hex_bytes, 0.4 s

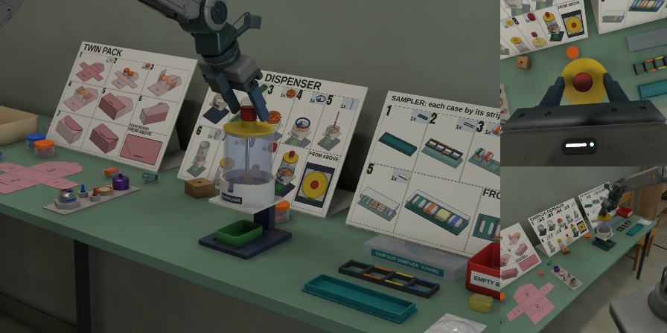R 7 356 1529, 38 85 37, 70 0 -72, 66. Camera 623, 1 29 96, 100 -3 0

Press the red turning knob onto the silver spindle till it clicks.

7FD800717800800800662
